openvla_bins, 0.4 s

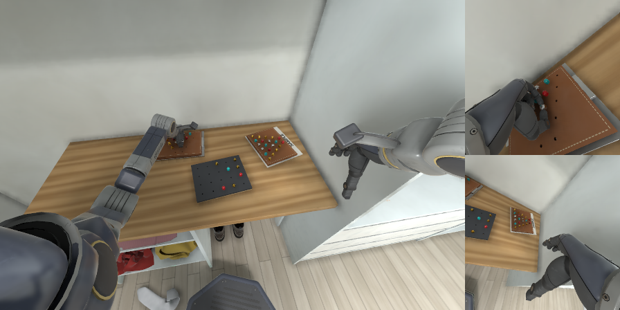R 247 36 398, 0 66 75, 18 -74 65, 96, tips 15 -12 123, 21 106 124, 4 106 125, -13 107 122, -28 104 102. L -246 -58 855, 0 66 75, 13 75 -65, 4, tips 17 -32 107, 18 -59 108, 7 -45 63, -10 -43 56, -22 -42 51. Base. Camera 619, 0 -66 -75

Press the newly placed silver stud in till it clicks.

128 128 128 128 128 128 255 128 128 128 128 128 128 128 128 128 128 128 128 128 128 128 128 126 126 128 128 128 15 128 127 128 127 126 128 128 129 132 128 130 130 128 129 131 128 128 128
